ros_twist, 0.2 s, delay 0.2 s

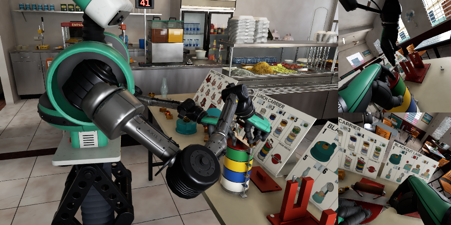R 525 -56 243, 2 21 -98, 99 -12 0, 0, tips 13 40 123, 17 50 124, 7 44 64, -10 42 57, -22 42 51. L 456 10 195, 30 -45 -84, -72 47 -51, 29, tips 15 -16 125, 15 -78 125, 6 -43 74, -10 -41 66, -22 -39 59. Base. Camera 84 -799 646, 17 92 -35, 98 -17 2

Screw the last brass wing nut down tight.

right_twist: {linear: {x: 0.001, y: -0.001, z: -0.001}, angular: {x: 0.36, y: -0.05, z: -1.49}}
right_gripper: {position: 0.000}
right_thumb: {thumb_x: 0.000, thumb_y: 0.000, thumb_z: 0.000}
right_index: {index_x: 0.000, index_y: 0.000, index_z: 0.000}
right_middle: {middle_x: 0.000, middle_y: 0.000, middle_z: 0.000}
right_ring: {ring_x: 0.000, ring_y: 0.000, ring_z: 0.000}
right_little: {little_x: 0.000, little_y: 0.000, little_z: 0.000}
left_twist: {linear: {x: 0.000, y: 0.000, z: 0.000}, angular: {x: 0.00, y: 0.00, z: 0.00}}
left_gripper: {position: 0.015}
left_thumb: {thumb_x: 0.000, thumb_y: 0.000, thumb_z: 0.000}
left_index: {index_x: 0.000, index_y: 0.000, index_z: 0.000}
left_middle: {middle_x: 0.000, middle_y: 0.000, middle_z: 0.000}
left_ring: {ring_x: 0.000, ring_y: 0.000, ring_z: 0.000}
left_little: {little_x: 0.000, little_y: 0.000, little_z: 0.000}
cmd_vel: {linear: {x: 0.000, y: 0.000}, angular: {z: 0.00}}
